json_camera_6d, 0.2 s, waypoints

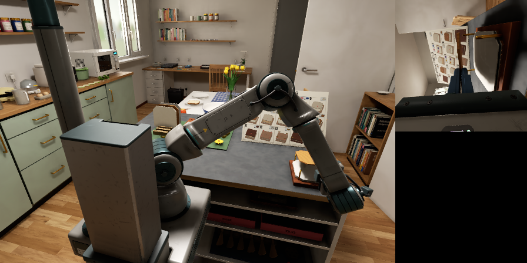R 462 128 814, 26 -26 93, -4 96 27, 3. Base. Camera 560, -1 -91 -42
{"arm": {"position": [0.462, 0.128, 0.814], "rotation": [0.966, 0.104, -0.237, -0.036, 0.961, 0.274], "gripper": 0.003}, "base": [0.000, 0.000, 0.000]}

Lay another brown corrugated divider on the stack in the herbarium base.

{"arm": {"position": [0.462, 0.147, 0.822], "rotation": [0.966, 0.104, -0.238, -0.036, 0.961, 0.274], "gripper": 0.000}, "base": [0.000, 0.000, -0.001]}
